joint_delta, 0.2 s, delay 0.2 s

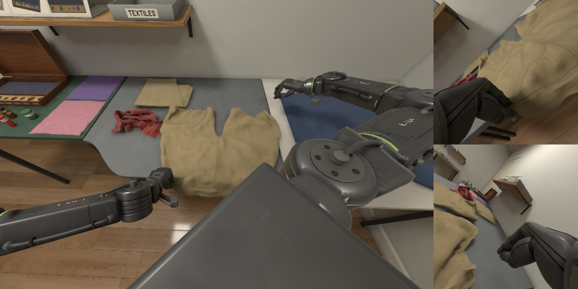R joints 85 111 -107 78 -8 48 83, 349 -627 122, 46 14 -88, 84 26 48, 0, tips 11 38 102, 19 41 105, 3 41 105, -11 42 102, -23 44 92. L joints 84 22 -115 127 26 -62 84, 363 -49 21, 3 -3 -100, -73 68 -5, 0, tips 12 -31 105, 19 -44 106, 3 -43 107, -11 -38 102, -23 -40 92. Torso joints 615. Base. Head -41 54. Camera 107 -50 535, 44 -38 -81, -66 -75 0

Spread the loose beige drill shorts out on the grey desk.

R444515540560459416565522t499480502i501520503m499519503r499517501l499517501 L500500500500501500500500t505464480i496523488m501514492r500499501l500500500 B500500500 E501500
